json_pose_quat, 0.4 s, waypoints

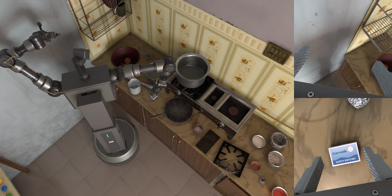R 99 -516 857, 25 14 -96, 47 -88 0, 70. L 422 193 1515, 74 -10 -66, -14 -99 0, 110. Base. Camera -1011 -311 2692, 51 -6 -86, -22 -97 -6
{"right": {"position": [0.099, -0.516, 0.857], "rotation": [0.036, -0.961, -0.237, -0.140], "gripper": 0.070}, "left": {"position": [0.422, 0.193, 1.515], "rotation": [0.028, 0.910, -0.064, 0.409], "gripper": 0.110}, "base": [0.000, 0.000, 0.000]}

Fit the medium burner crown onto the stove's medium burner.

{"right": {"position": [0.099, -0.515, 0.871], "rotation": [0.037, -0.961, -0.237, -0.140]}}
